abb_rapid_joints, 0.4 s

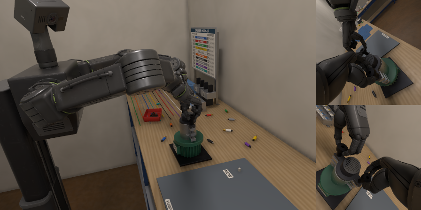R joints 110 29 -118 104 66 -52 73, 562 -58 219, -1 0 -100, 97 24 -1, 20, tips 10 24 103, 20 56 105, 5 56 104, -8 34 49, -18 34 44. L joints 94 30 -99 78 122 -56 -48, 565 51 219, 0 1 -100, -7 100 1, 20, tips 14 -24 104, 20 -57 105, 5 -55 104, -8 -34 49, -18 -33 44. Torso joints 832. Base. Camera 285 -818 604, 17 91 -37, 97 -22 -9
T_ROB_R: MoveAbsJ [110.2,29.2,-118.0,103.9,66.3,-52.1,73.2], vmax, fine, tool0;
T_ROB_R: g_MoveTo 19.6;
T_ROB_R: Set_thumb [9.8,24.1,103.4];
T_ROB_R: Set_index [20.1,56.3,104.6];
T_ROB_R: Set_middle [4.5,56.1,104.1];
T_ROB_R: Set_ring [-8.2,33.9,48.8];
T_ROB_R: Set_little [-17.9,33.6,44.2];
T_ROB_L: MoveAbsJ [94.3,30.5,-99.5,78.5,121.6,-56.5,-48.3], vmax, fine, tool0;
T_ROB_L: g_MoveTo 19.6;
T_ROB_L: Set_thumb [13.5,-23.7,103.9];
T_ROB_L: Set_index [19.7,-56.9,105.0];
T_ROB_L: Set_middle [4.9,-54.7,104.2];
T_ROB_L: Set_ring [-7.8,-34.1,48.8];
T_ROB_L: Set_little [-17.6,-33.4,44.3];
Set_torso [832.0];
Set_base [0.0,0.0,0.0];

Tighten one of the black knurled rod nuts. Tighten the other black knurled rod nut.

T_ROB_R: MoveAbsJ [111.4,24.9,-119.2,103.4,64.7,-60.4,89.5], vmax, fine, tool0;
T_ROB_R: g_MoveTo 21.4;
T_ROB_R: Set_thumb [10.2,22.9,103.5];
T_ROB_R: Set_index [20.2,58.2,104.7];
T_ROB_R: Set_middle [4.5,57.4,104.3];
T_ROB_R: Set_ring [-8.1,33.9,49.4];
T_ROB_R: Set_little [-17.9,33.8,44.8];
T_ROB_L: MoveAbsJ [92.9,27.6,-97.7,72.4,126.5,-64.2,-62.0], vmax, fine, tool0;
T_ROB_L: g_MoveTo 21.6;
T_ROB_L: Set_thumb [13.9,-22.1,104.1];
T_ROB_L: Set_index [19.4,-58.6,105.3];
T_ROB_L: Set_middle [4.2,-55.9,104.4];
T_ROB_L: Set_ring [-7.9,-34.1,48.8];
T_ROB_L: Set_little [-17.6,-32.8,44.4];
Set_base [0.0,0.2,0.0];
